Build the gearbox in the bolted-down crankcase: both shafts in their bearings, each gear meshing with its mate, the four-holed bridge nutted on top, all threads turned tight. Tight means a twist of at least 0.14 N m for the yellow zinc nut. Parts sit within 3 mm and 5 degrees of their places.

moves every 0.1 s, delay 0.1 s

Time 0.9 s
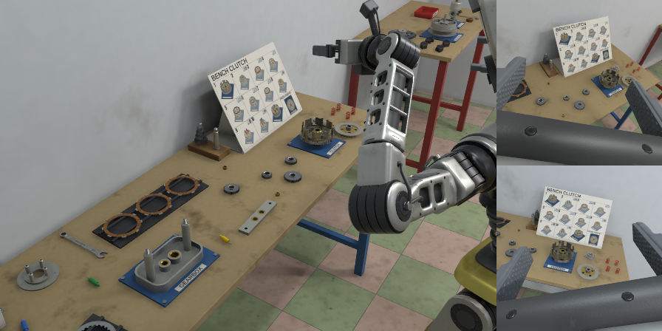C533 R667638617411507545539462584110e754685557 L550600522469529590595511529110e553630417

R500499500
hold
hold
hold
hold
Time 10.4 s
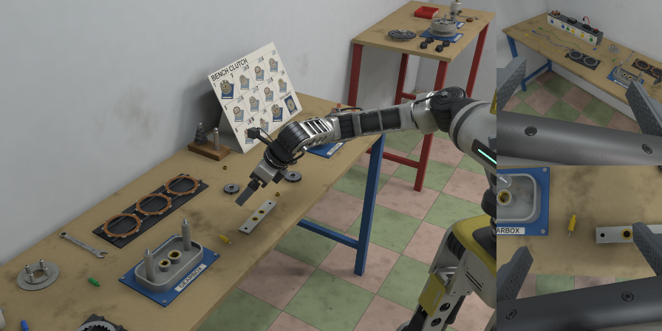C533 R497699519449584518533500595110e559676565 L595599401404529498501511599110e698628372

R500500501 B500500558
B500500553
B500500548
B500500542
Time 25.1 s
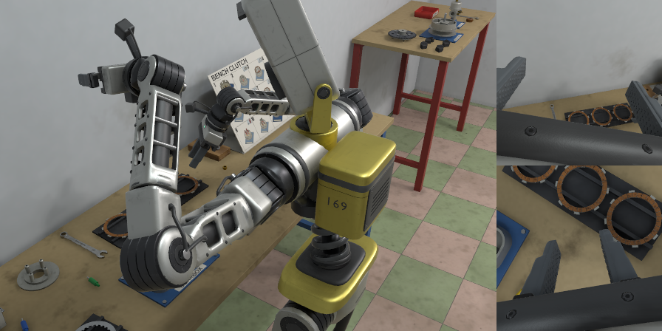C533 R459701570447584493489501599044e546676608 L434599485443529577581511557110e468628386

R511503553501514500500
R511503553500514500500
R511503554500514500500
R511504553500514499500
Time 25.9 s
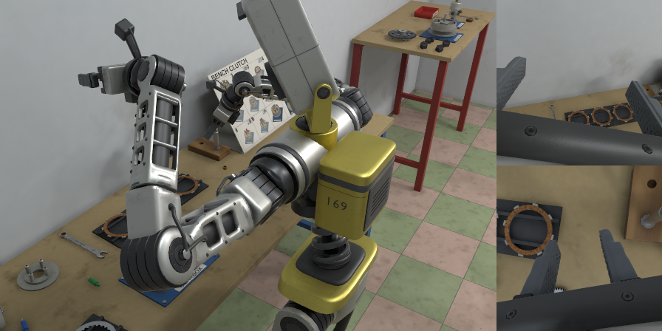C533 R469704617450585517532500595044e567671612 L434599485443529577581511557110e468628386

R511507550500513500500
R511507545500512500500
R508505534501509500500
R505504523501506500500
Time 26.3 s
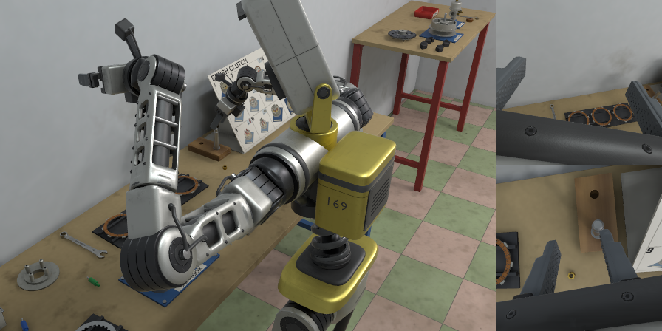C533 R473707638454585525549501587044e570670613 L434599485443529577581511557110e468628386

R502502511500503500500
hold
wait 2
R500500500
R498505501
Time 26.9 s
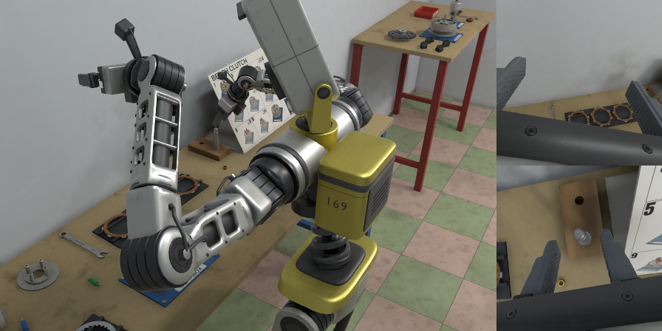C533 R474708642455585527552500585044e570670613 L434599485443529577581511557110e468628386

R495514502
R494521502
R494523503
R494521503
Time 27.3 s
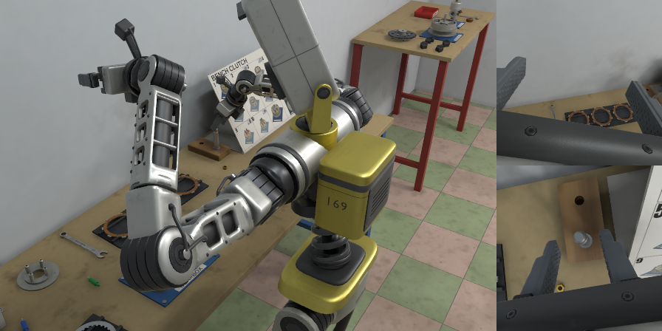C533 R472715643455585527552500585044e567673612 L434600485443529577581511557110e468628386

R496516503
R498510502
R499504501
hold
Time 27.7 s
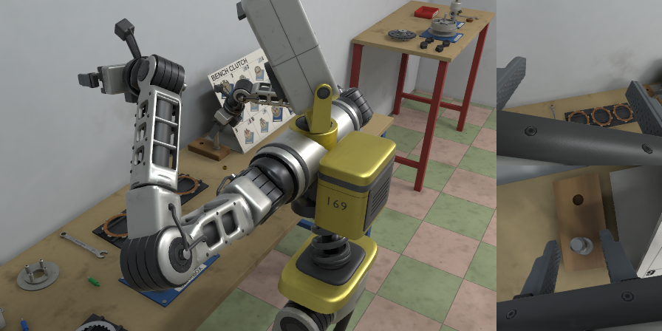C533 R471721644455585527552500585044e566675611 L434599485443529577581511557110e468628386

hold
R500499500500501500460
R500499500500501500460
R500500500500500500465
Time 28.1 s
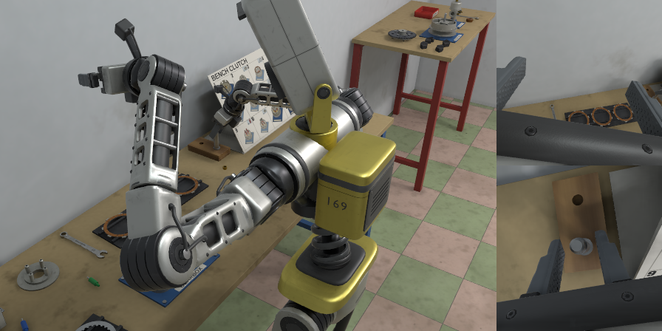C533 R471721644455585528553500585016e565675611 L434599485443529577581511557110e468628386

hold
hold
hold
R500488500
R500477498
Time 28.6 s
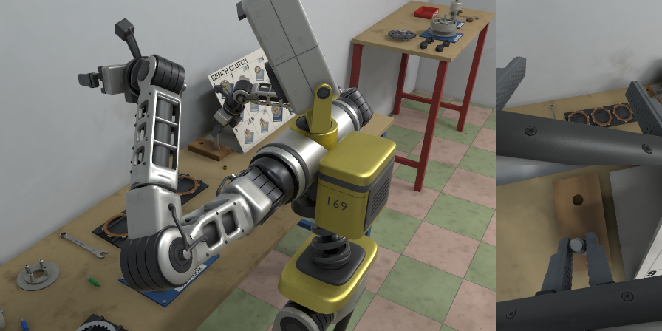C533 R471719644455585527553500585016e566674611 L434600485443529577581511557110e468628386

R498470489501497500500
R496472478500493500500
R493476464500489500500
R492481452500487500500
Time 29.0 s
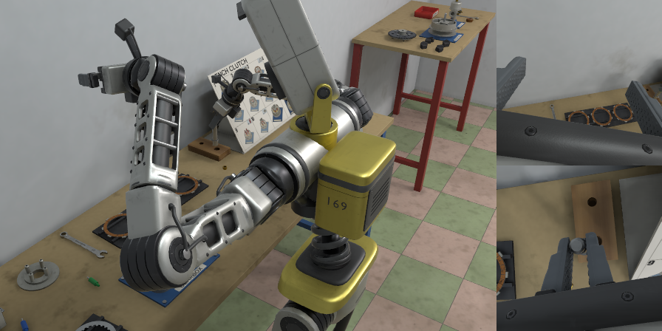C533 R469708634453585523544500590016e566671612 L434599485443529577581511557110e468628386

R492484447500485500500
R492486446500485500500
R491487445500485500500
R491487445499485500500
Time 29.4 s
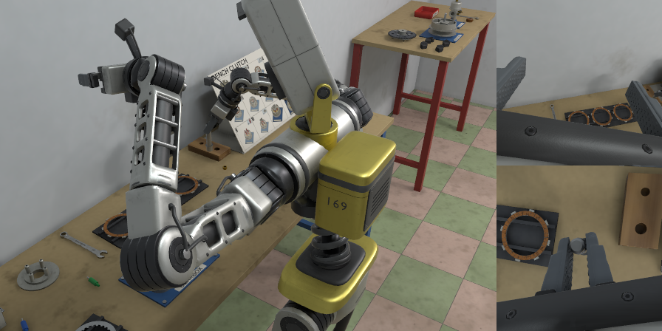C533 R466702614449585514526499596016e565671612 L434599485443529577581511557110e468628386

R491488446499485500500
R492489446500485500500
R492489446500485501500
R492489445500485501500
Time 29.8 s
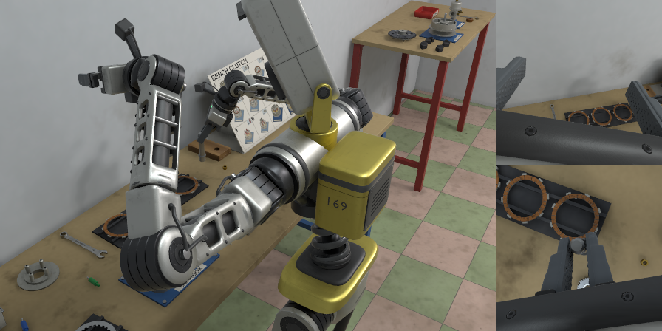C533 R462696587447585501501500600016e555673611 L434600485443529577581511557110e468628386

R492491445500484500500e471500495
R492491445499485500500
R492492445499485500500
R492492445500485500500
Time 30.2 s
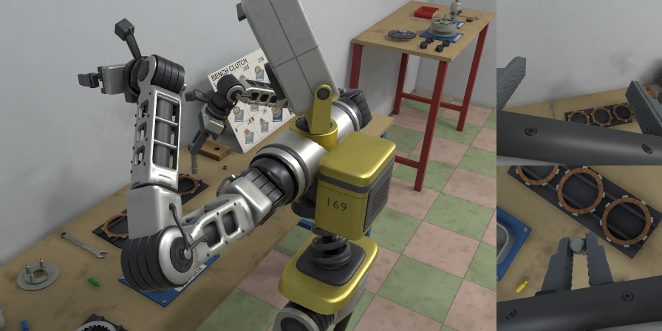C533 R458692563448585488478500597016e541673608 L434599485443529577581511557110e468628386

R493492446500485500500
R493493445500485500500
R493495445500485500500
R493495445499485500500
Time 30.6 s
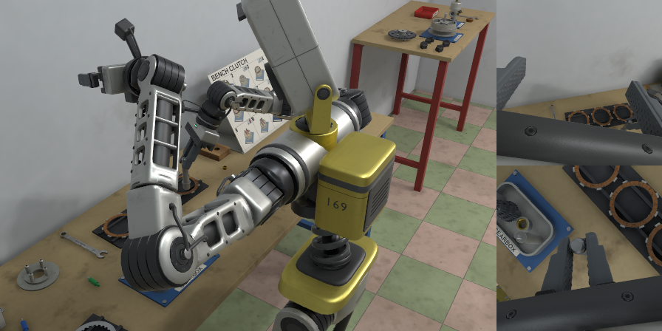C533 R455690539453585477456500590016e525673600 L434599485443529577581511557110e468628386

R493496445499485500500
R493497446500485501500
R493498448500486501500
R494498452500487500500
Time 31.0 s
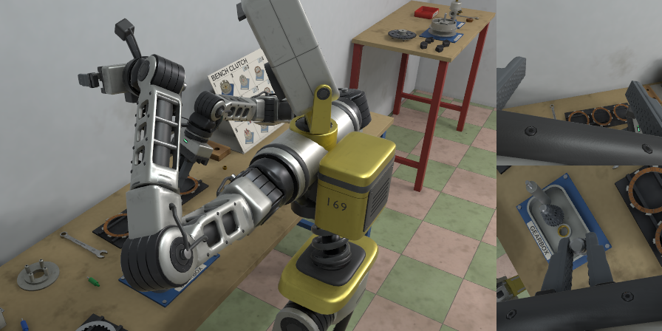C533 R452689515459585467437500578016e510672588 L434600485443529577581511557110e468628386

R496498463499490500500
R498499476499493500500
R499499489
hold
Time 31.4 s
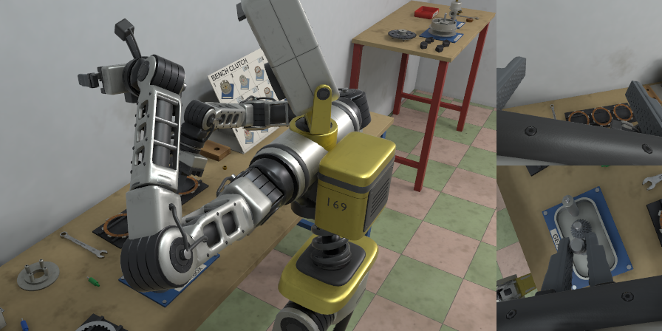C533 R450688503463585462429500570016e504671581 L434600485443529577581511557110e468628386

hold
hold
R500510501
R500521501
R500530500
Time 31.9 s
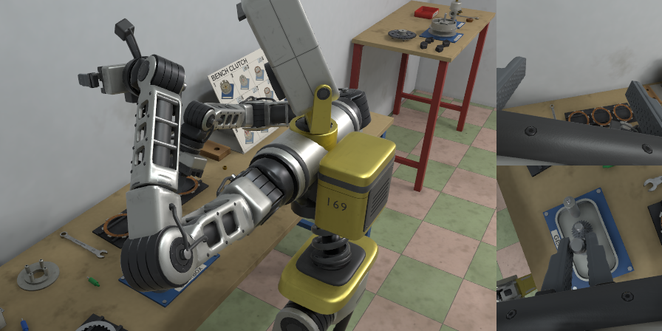C533 R450690503463585462429500570016e505672581 L434599485443529577581511557110e468628386

R500534500
R500537500
R500535500
R500528500
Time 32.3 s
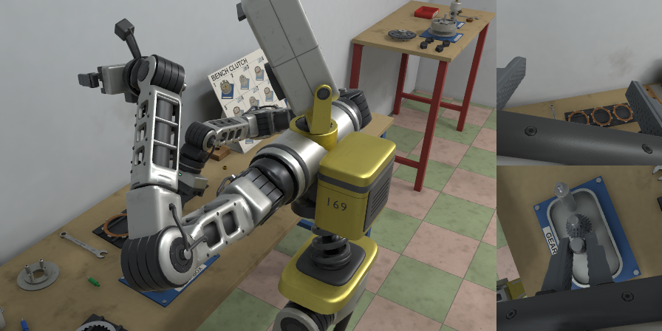C533 R450707503463585462429500570016e510681581 L434599485443529577581511557110e468628386

R500520500
R501515501
R501513501
R500512501
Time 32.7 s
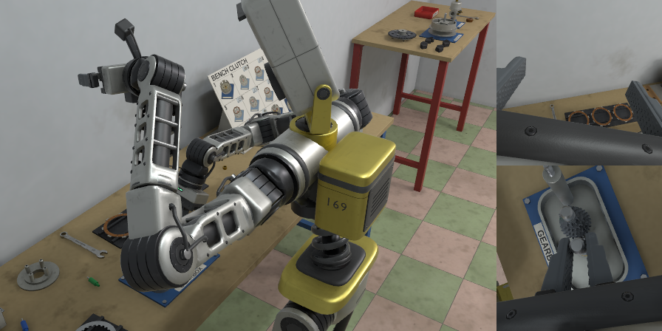C533 R450715503463585462429500571016e512684581 L434599485443529577581511557110e468628386

R500510500
R500505500
hold
hold
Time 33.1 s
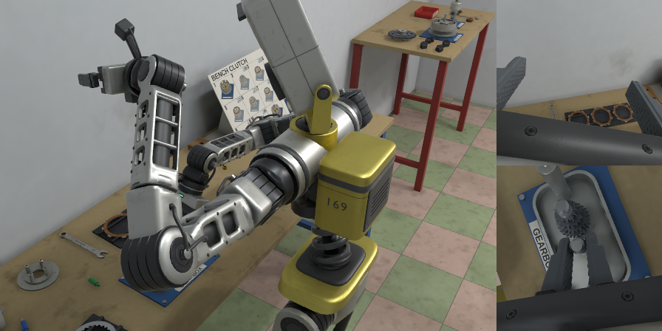C533 R450719503463585462429500570016e513686581 L434599485443529577581511557110e468628386

R500502500500500500510
hold
hold
hold
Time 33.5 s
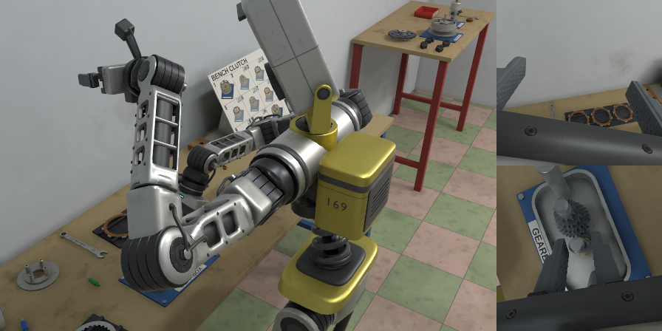C533 R450719503463585462429500570026e513686581 L434600485443529577581511557110e468628386

R500498500
R500488500
R500477500500500500530
R503469504501501499500
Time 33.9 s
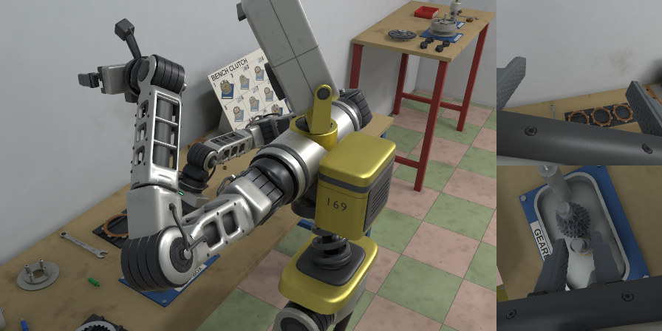C533 R450714503463585462429500571044e512684582 L434599485443529577581511557110e468628386

R507467511501502498500
R515479526501506496500
R524494540502510494500
R528502547502512493500
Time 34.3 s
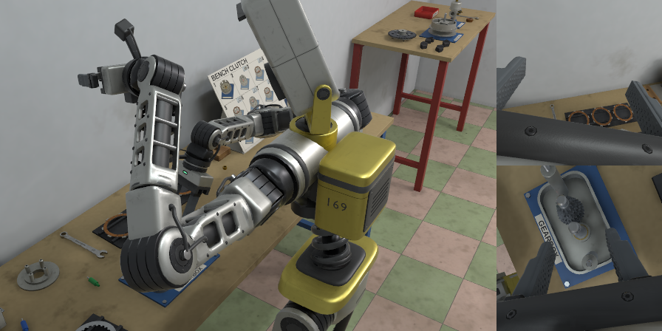C533 R457705514464587467436502577056e515679589 L434600485443529577581511557110e468628386

R528504547502512493500
R528506546503512493500
R528507546503512493500
R528507546502511492500
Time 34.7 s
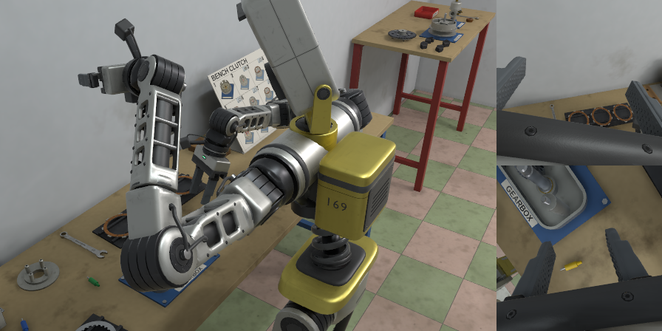C533 R469707534468592477451505587056e530678601 L434600485443529577582511557110e468628386

R528508546502511492500
R528509546502512493500
R529509546503512493500
R529510546503511493500
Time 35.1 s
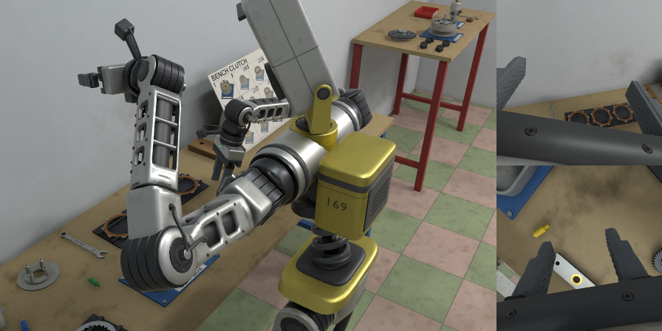C533 R482711555475595484468507595056e548675609 L434599485443529577582511557110e468628386

R528511545502511493500
R527512545502512493500
R528512545503512492500
R528513544503512492500
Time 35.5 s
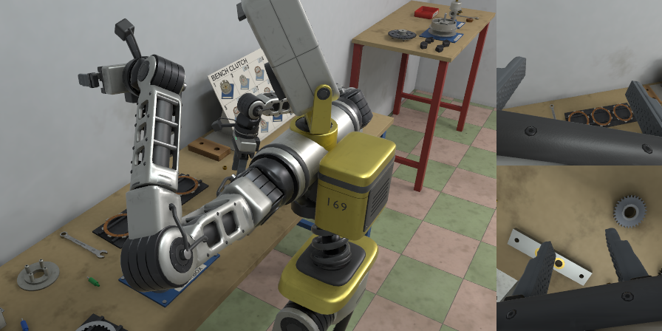C533 R494716574483598491486506599056e567670613 L434599485443529577582511557110e468628386

R528514544503511493500
R528515544502511493500
R527515544502512493500
R526515541503511493500
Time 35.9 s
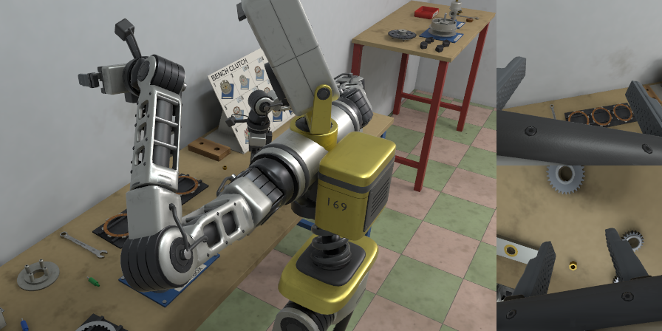C533 R506722594493600497504504600056e581665612 L434599485443529577581511557110e468628386

R524515537503510494500
R518512529502508496500
R512508519501505497500
R506503509
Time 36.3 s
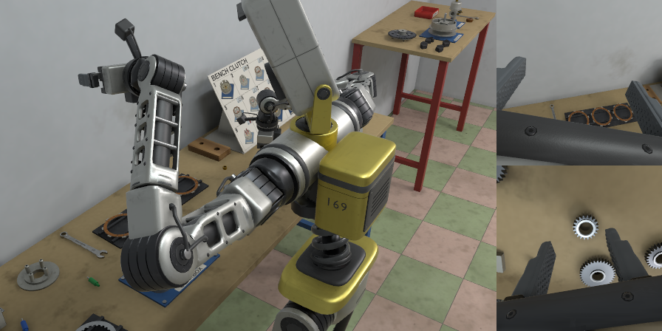C533 R515727607499600500516500599056e586662611 L434599485443529577581511557110e468628386

hold
R500500500
hold
R500502500
R499509499500501500500
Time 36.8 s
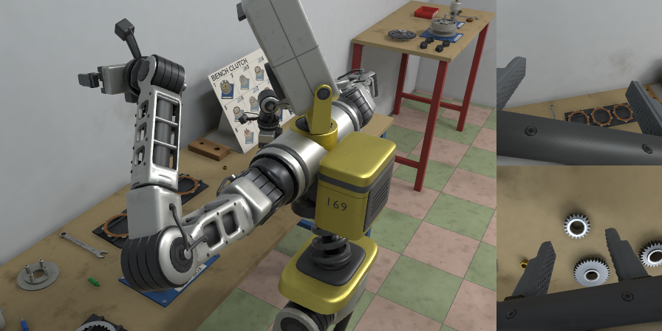C533 R515728607500600500516500599056e587662611 L434599485443529577581511557110e468628386

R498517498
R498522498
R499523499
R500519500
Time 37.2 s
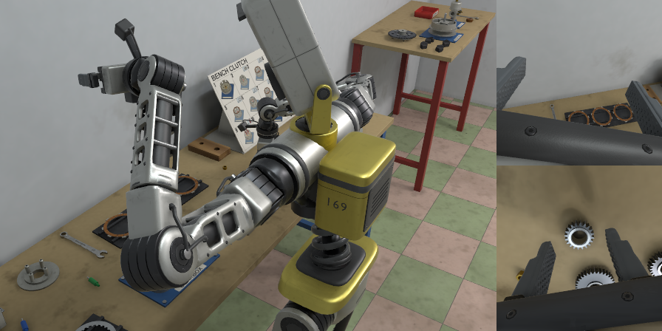C533 R515737607500600500517500598056e585666611 L434600485443529577581511557110e468628386

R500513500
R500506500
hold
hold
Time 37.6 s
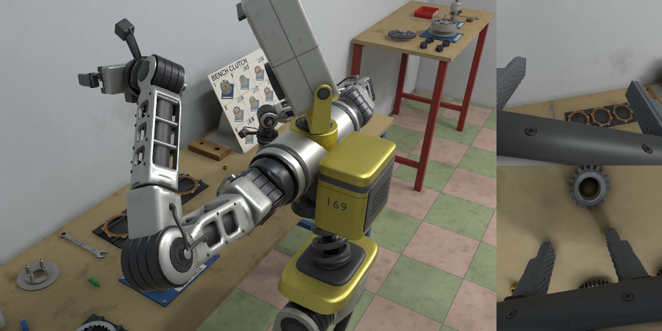C533 R514740607500600500517500598056e584667611 L434599485443529577581511557110e468628386

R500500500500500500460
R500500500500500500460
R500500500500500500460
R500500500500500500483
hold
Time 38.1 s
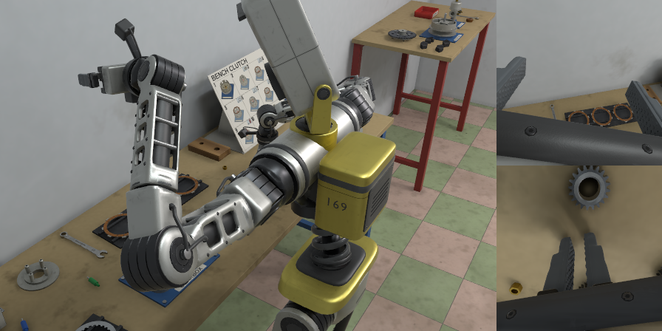C533 R514740607500600500517500598000e584667611 L434599485443529577581511557110e468628386

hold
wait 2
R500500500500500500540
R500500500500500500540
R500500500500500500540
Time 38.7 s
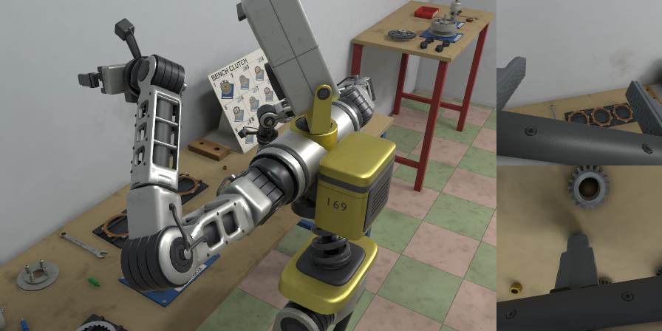C533 R514740607500600500517500598028e584667611 L434599485443529577581511557110e468628386

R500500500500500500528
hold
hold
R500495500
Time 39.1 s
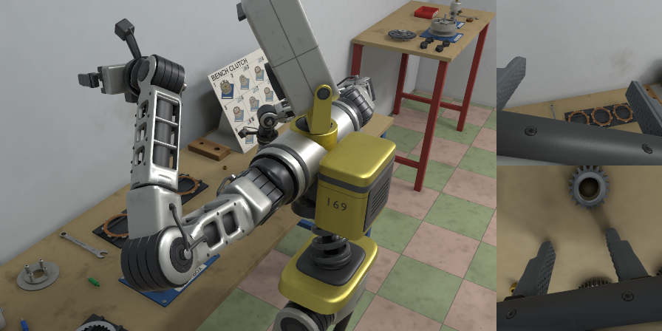C533 R514740607500600500517500598056e584667611 L434599485443529577581511557110e468628386

R500488500
R500481500
R500477500
R500478500
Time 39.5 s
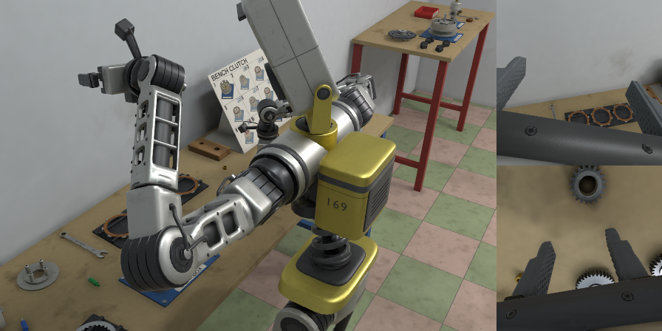C533 R515733607500600500517500598056e586664611 L434599485443529577581511557110e468628386

R500483500
R500490500
R500496500
hold
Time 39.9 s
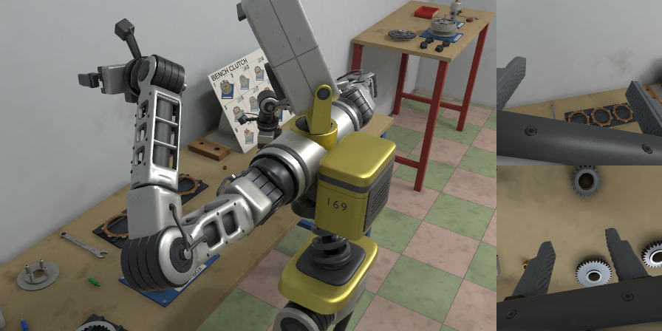C533 R515728607500600500517500598056e586663611 L434599485443529577581511557110e468628386

hold
R500490500
R500478500
R500467500
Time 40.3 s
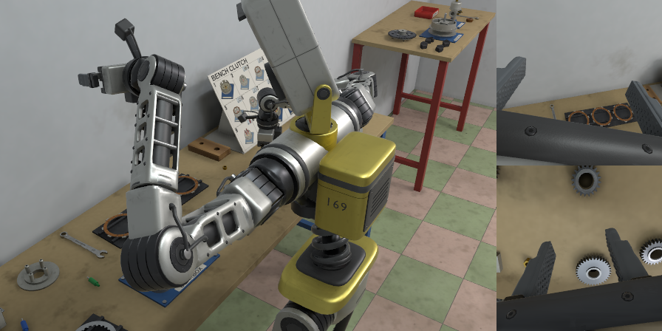C533 R514723607500600500517500599056e586662611 L434599485443529577581511557110e468628386

R500460500
R500458500
R500461500
R500470500
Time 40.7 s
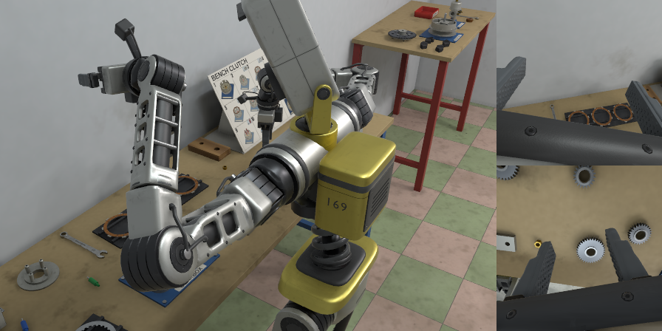C533 R515707607500600500517500598056e587658612 L434599485443529577581511557110e468628386

R500480500
R499491500
hold
R500500500
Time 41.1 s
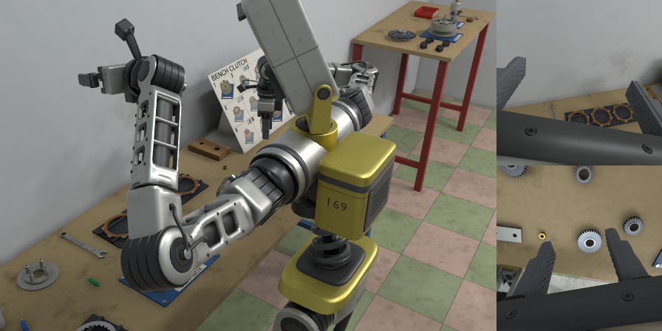C533 R514700607500600500517500599056e585657612 L434599485443529577581511557110e468628386

hold
R499501501
R493509504500499500500
R487519507e489506502
R483530510500498500500e486509502
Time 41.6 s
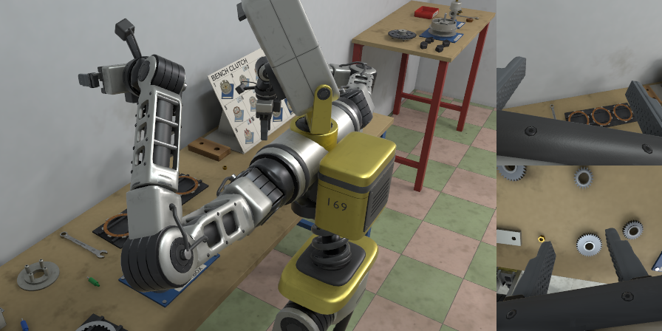C533 R512703608500600500516500599056e584658613 L434599485443529577581511557110e468628386

R481539512500497500500
R483544510500496500500
R486541509501497500500
R490532506501498500500
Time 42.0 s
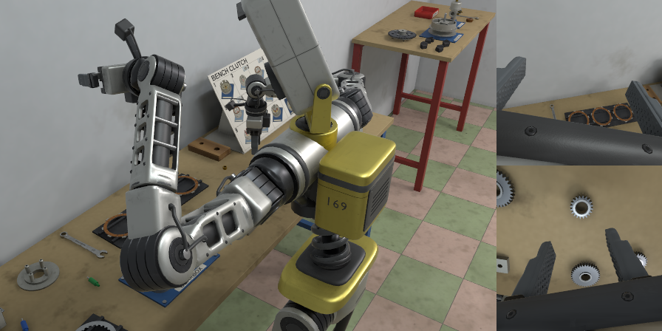C533 R504722613501600500512500599056e576665613 L434600485443529577581511557110e468628386

R493522503
R496511502500499501500
hold
hold
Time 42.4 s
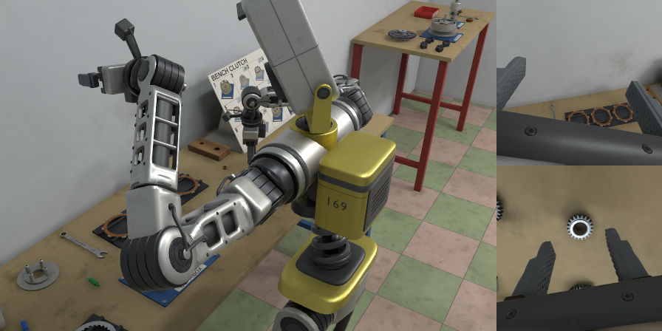C533 R502728614500600500510500600056e574668613 L434599485443529577581511557110e468628386

hold
R501508500500504500500
R501518500500507500500
R500523500500505500500
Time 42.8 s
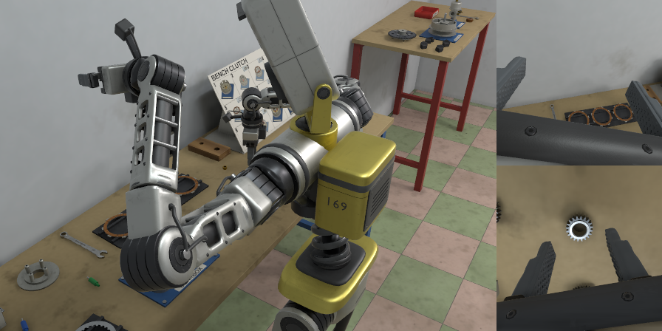C533 R503730614500600500514500599056e574668613 L434600485443529577581511557110e468628386

R500523500
R500518500
R500513500
R500507500
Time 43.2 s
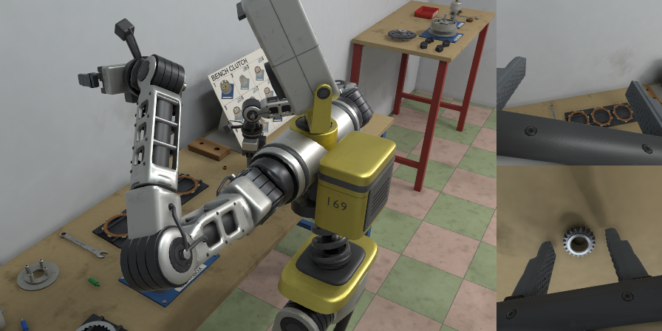C533 R503739614500600500517500599056e574672611 L434599485443529577581511557110e468628386

hold
hold
R500500500500500500460
R500500500500500500460
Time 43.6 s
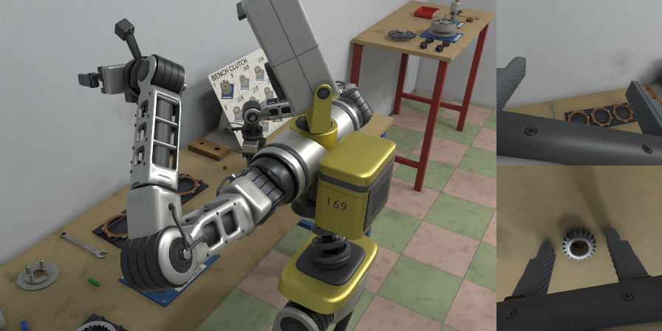C533 R503740614500600500517500599041e574672611 L434599485443529577581511557110e468628386

R500500500500500500460
hold
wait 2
R500488500
R500475499
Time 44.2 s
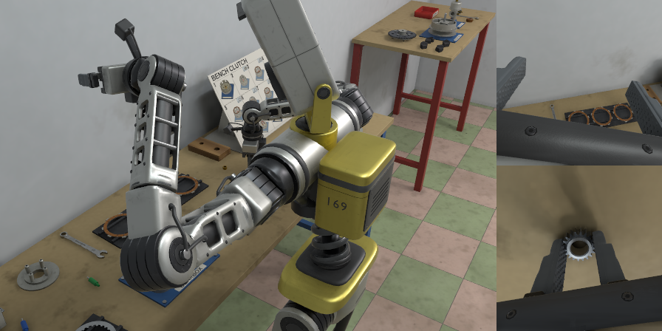C533 R503740614500600500517500599030e574672611 L434600485443529577581511557110e468628386

R497468495500498500500
R493466487500496500500
R488468474500492500500
R483471463500488500500
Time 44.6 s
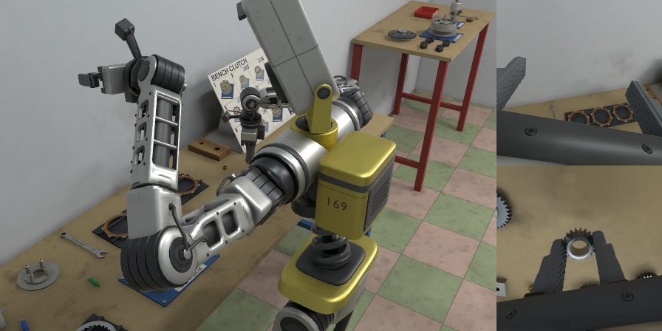C533 R501726610500600500512500599030e573669613 L434599485443529577581511557110e468628386

R480474457500486499500
R479476455500486499500
R478479455500486500500
R478481454499486500500e459499496
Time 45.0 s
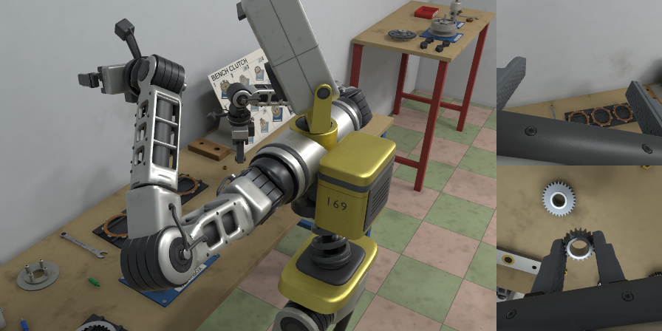C533 R491713589500600501489499599030e558670612 L434599485443529577581511557110e468628386

R478482453499486500500e458491496
R478484452500486500500e457484495
R478486452500486500500e455482491
R477487452499486500500e455481487
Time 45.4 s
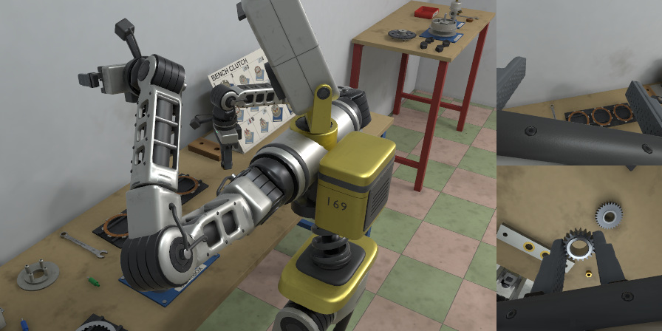C533 R481706568500600501468500595030e538664610 L434600485443529577581511557110e468628386

R477489451499486500500e454485481
R477491451500486500500
R477493451500486501500e457490472
R477494451499486501500e460484470
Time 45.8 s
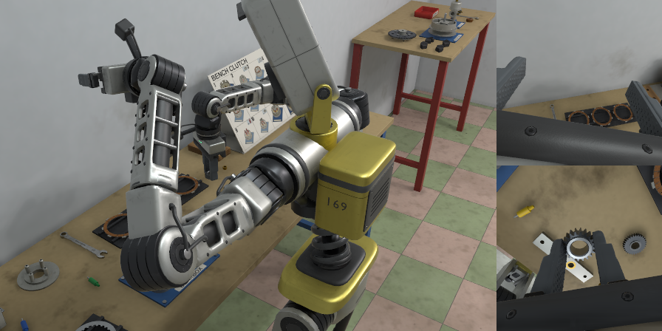C533 R472703549501600501450500587030e522660602 L434600485443529577581511557110e468628386

R477497451499486500500e462488466
R477499451500486500500
R477502450500486501500
R477504451499487501500
